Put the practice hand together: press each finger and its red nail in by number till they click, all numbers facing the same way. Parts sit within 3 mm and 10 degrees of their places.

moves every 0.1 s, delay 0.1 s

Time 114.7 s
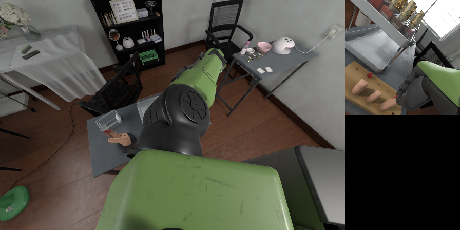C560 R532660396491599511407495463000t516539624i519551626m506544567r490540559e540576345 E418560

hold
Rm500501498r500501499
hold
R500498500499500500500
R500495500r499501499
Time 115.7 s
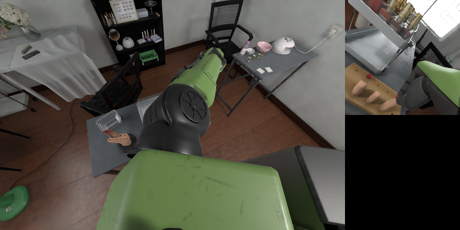C560 R532658396490599509407495463000t515539624i517551625m506545563r489543556e540576346 E418560

hold
R501494500499499500500
R500487501498498500500
R492481502497495500500
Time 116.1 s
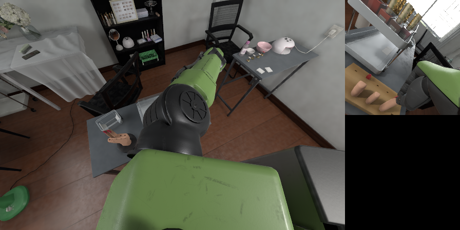C560 R532657396490599509408494462000t515539624i517551625m506545563r489543556e540576346 E418560

R481477501496491500500
R463477498494486500500
R448480493494482501500
R440483490494480503500
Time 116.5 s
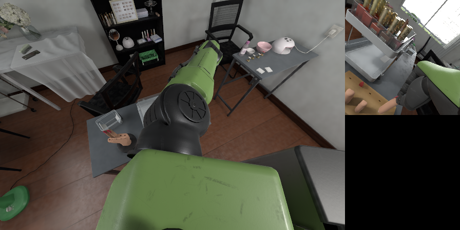C560 R523648396489599501413491451000t515539624i517551625m506545563r489543556e534571350 E418560

R440485486495480504500
R441487484496481504500
R441488481497481504500
R443489478497481504500
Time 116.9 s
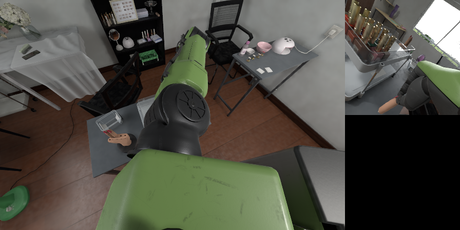C561 R497642391486599490432483428000t515539624i517551625m506545563r489543556e521563355 E418560

R443488475497480503500
R445489472498480503500
R446490468498481503500
R449490465498482502500
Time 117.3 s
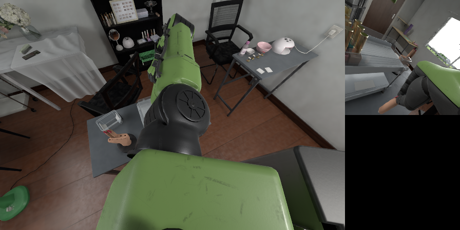C561 R473638380486598483457478412000t515539624i517551625m506545563r489543556e506555358 E418560

R451489462499482501500
R455488458499483500500
R459488453499484500500
R464488448498485499500t504518493i503485494
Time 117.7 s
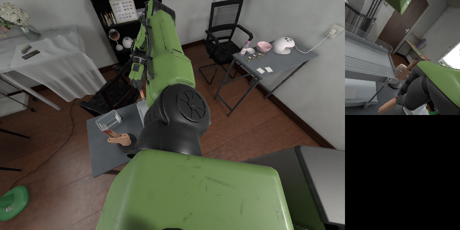C561 R451633363491597477482476405000t515539624i517551625m506545563r489543556e490546356 E418560

R470487445499486498500
R476487443499488498500
R483487441498490497500t502516494i498483492
R489486439499493496500
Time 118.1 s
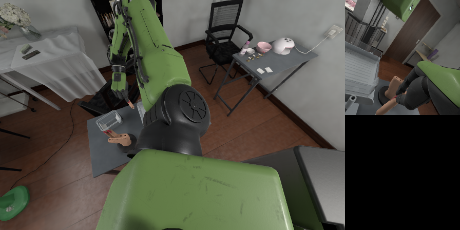C560 R438629340499597475502475403000t517540624i522551626m506545563r489543556e476536352 E418560

R494486439501495497500
R499485438503498498500t504516493
R503485439505502500500
R502487443507507504500
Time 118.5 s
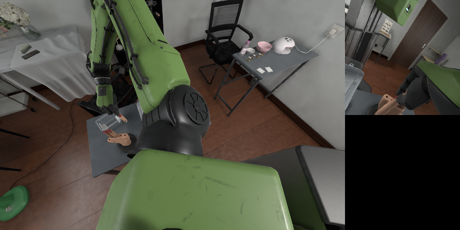C561 R435622313506597477510476403000t516540624i521551626m506545563r489543556e469524346 E418560

R500490451509512507500
R496494467508513509500
R493497483506511509500
R494499494503507506500t505516494
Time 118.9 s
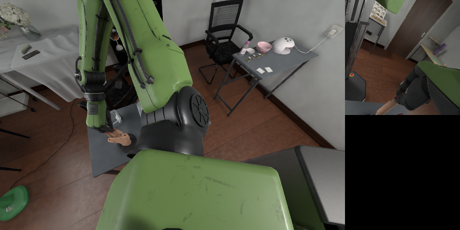C560 R434618294496599490498490401000t516540623i521551626m506545563r489543556e471515343 E418560

hold
hold
R500500500
hold
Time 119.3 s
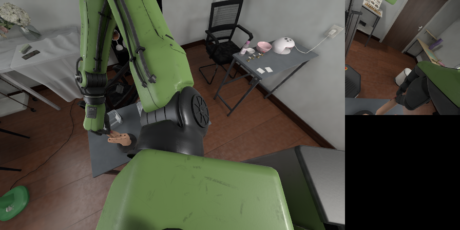C561 R433618292490599493492492401000t517540624i521551626m506545563r489543556e473514343 E418560

hold
R500502500
R500508500t506516493e501508501
R500513500e501514501
R500513500e501513500
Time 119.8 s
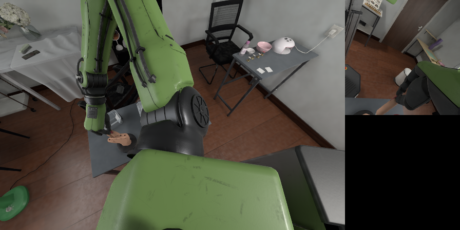C560 R433619292490599493492492401000t517540624i521551626m506545563r489543556e473515343 E418560

Re500507499
R500501499
hold
hold
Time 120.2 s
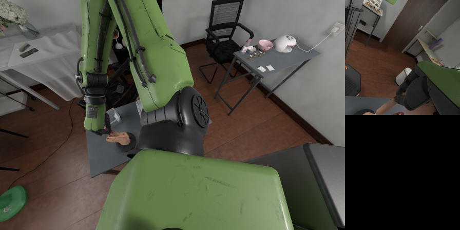C561 R433618292490599493492492401000t518540623i521551626m506545563r489543556e473515343 E418560

hold
hold
hold
hold
R499500504495500500500
